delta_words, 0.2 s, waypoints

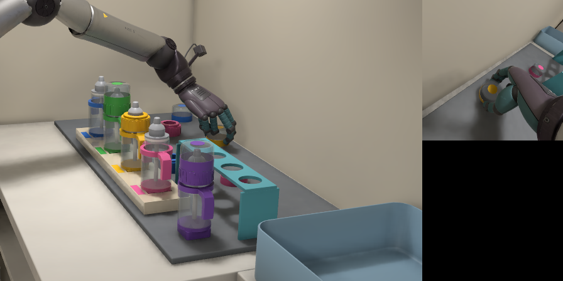R 36 472 1611, 22 94 25, 76 0 -65, 48, tips 15 16 124, 24 79 125, 6 79 125, -10 40 64, -21 40 58. Base. Camera 1315, 1 29 96, 100 -4 0

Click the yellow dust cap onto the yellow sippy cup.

R left 17 up 35 near 26 tipnear 1 ccw 7 close 16t502528494i499484497m500486497r500500497l501500497 B499501500
